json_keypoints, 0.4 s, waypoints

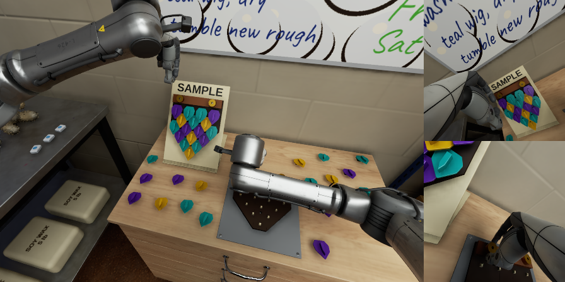R 612 -77 43, -1 0 -100, 91 -41 -1, 13, tips 15 29 135, 16 68 134, 7 49 68, -11 46 60. L 654 162 362, 0 0 -100, -100 0 0, 5, tips 17 -35 122, 19 -66 124, 7 -47 80, -11 -44 71. Base. Camera 137 8 632, 72 7 -69, 9 -100 0
{"right": {"points": [612.9, -77.8, 162.7, 596.8, -70.6, 42.9, 627.1, -84.2, 42.6], "thumb": [15.0, 29.1, 134.7], "index": [16.5, 68.4, 134.4], "middle": [7.3, 48.6, 67.6], "ring": [-10.7, 46.2, 60.3]}, "left": {"points": [654.1, 162.2, 482.2, 641.4, 162.2, 362.2, 666.2, 162.2, 362.1], "thumb": [17.2, -35.3, 122.3], "index": [18.7, -65.8, 124.1], "middle": [6.9, -46.8, 80.5], "ring": [-10.7, -43.6, 71.1]}, "base": [0.0, 0.0, 0.000]}

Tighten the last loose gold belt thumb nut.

{"right": {"points": [615.6, -76.0, 163.6, 596.9, -77.4, 43.8, 631.5, -75.5, 43.4], "thumb": [14.8, 29.3, 134.8], "index": [16.7, 71.6, 134.5], "middle": [7.2, 48.5, 67.6], "ring": [-10.6, 45.9, 60.6]}, "left": {"points": [654.8, 163.1, 481.7, 642.2, 163.0, 361.7, 666.8, 163.0, 361.6], "thumb": [16.9, -34.9, 122.3], "index": [18.6, -65.8, 124.1], "middle": [6.8, -46.8, 80.6], "ring": [-10.6, -43.5, 70.9]}}
